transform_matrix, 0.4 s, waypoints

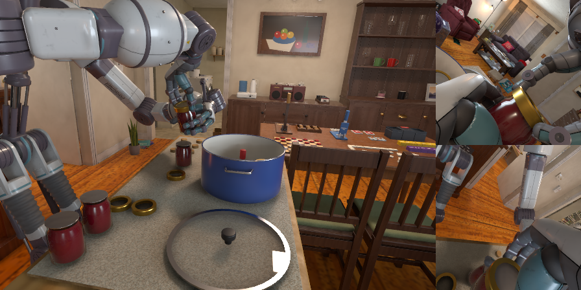R 598 -1 293, 16 25 -95, -75 66 5, 63, tips 22 17 153, 34 100 155, 9 99 154. L 590 -5 222, -68 -67 -29, -71 70 6, 74, tips 22 -11 153, 34 -105 155, 9 -104 154. Base. Camera 838 -847 442, -13 94 -32, 99 15 4
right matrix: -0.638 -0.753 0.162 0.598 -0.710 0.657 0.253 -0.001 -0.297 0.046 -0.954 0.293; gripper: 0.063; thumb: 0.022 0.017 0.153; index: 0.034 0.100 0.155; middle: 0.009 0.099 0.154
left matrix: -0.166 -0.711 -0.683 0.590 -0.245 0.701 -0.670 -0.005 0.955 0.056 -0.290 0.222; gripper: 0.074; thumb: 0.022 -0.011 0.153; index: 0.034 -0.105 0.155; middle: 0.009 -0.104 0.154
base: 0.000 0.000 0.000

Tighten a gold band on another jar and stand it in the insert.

right matrix: 0.111 -0.983 0.149 0.595 -0.969 -0.073 0.235 0.000 -0.220 -0.171 -0.960 0.294; gripper: 0.048; thumb: 0.024 0.050 0.146; index: 0.032 0.083 0.153; middle: 0.008 0.086 0.151
left matrix: -0.163 -0.711 -0.684 0.580 -0.238 0.701 -0.672 -0.013 0.957 0.053 -0.284 0.218; gripper: 0.061; thumb: 0.022 -0.017 0.153; index: 0.034 -0.098 0.155; middle: 0.009 -0.097 0.154
